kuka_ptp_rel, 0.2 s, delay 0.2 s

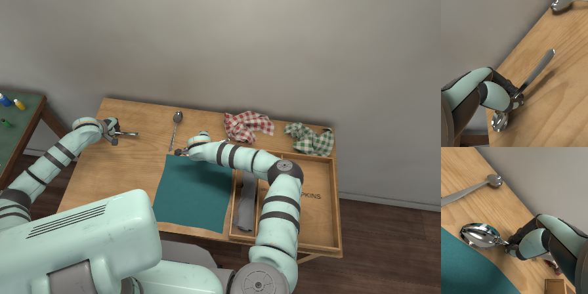R joints 76 29 -89 84 57 -74 111, 550 -35 22, 0 0 -100, 100 -1 0, 0, tips 12 33 104, 18 40 105, 3 40 105. L joints 31 47 -28 90 53 -70 52, 558 305 22, 0 0 -100, -100 1 0, 0, tips 12 -34 104, 18 -42 105, 3 -42 105. Torso joints 269. Base. Camera 52 -138 985, 47 3 -88, 14 -99 3

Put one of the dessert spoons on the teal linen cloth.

R: PTP_REL {A1 -0.28, A2 -0.16, A3 -0.07, A4 -0.44, A5 -0.38, A6 0.41, A7 -0.18}
L: PTP_REL {A1 -0.01, A2 -0.32, A3 -0.17, A4 -0.46, A5 -0.41, A6 0.44, A7 -0.18}
L: GRIP(0.5)
